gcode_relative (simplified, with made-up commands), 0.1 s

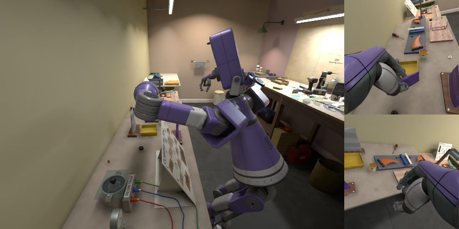R 439 -331 347, -1 20 -98, 100 0 -1, 29, tips 15 25 125, 24 69 126, 7 69 125, -10 41 66. L 531 143 281, -9 -27 -96, -95 31 0, 5, tips 16 -36 124, 23 -55 125, 6 -56 125, -10 -43 56. Base. Camera -196 783 698, 60 -68 -42, -75 -67 1

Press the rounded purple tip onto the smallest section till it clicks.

T1 G91 G1 X0.0 Y0.0 Z0.0 A0.0 B0.0 C0.0 S29.0
T2 G91 G1 X-1.8 Y-10.6 Z-4.8 A0.3 B0.4 C4.7 S0.0
